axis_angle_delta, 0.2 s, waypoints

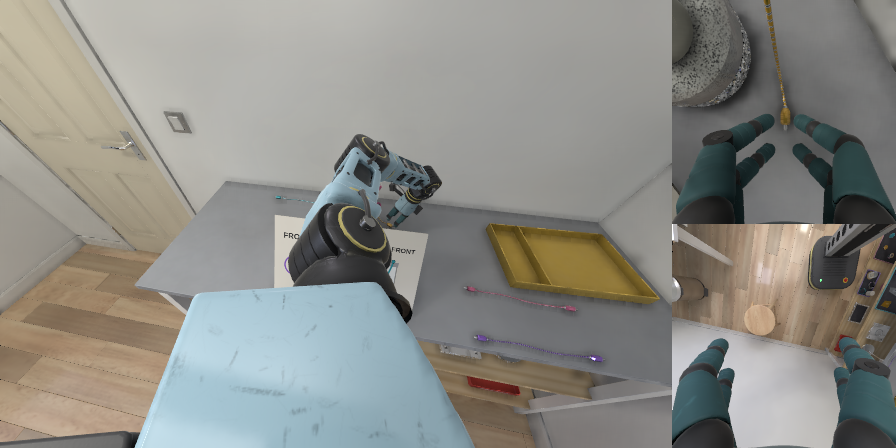R 329 -486 513, 0 0 -100, 0 100 0, 112, tips 19 -66 131, 19 66 131, -19 66 131, -19 -66 131. L 331 678 57, -20 22 -96, 75 67 0, 19, tips 19 18 131, 19 -18 131, -19 -18 131, -19 18 131. Base. Head 86 46. Camera 58 81 670, 5 69 -72, 100 -7 0

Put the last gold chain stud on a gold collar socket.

right position: 0.0 0.0 0.0
left position: -1.7 2.1 -2.3; rotation: 0.83 -0.54 0.13 0.2; index: 0.0 0.0 0.0; middle: 0.0 0.0 0.0; ring: 0.0 0.0 0.0
base: 0.0 0.0 0.0
head: -0.1 0.0
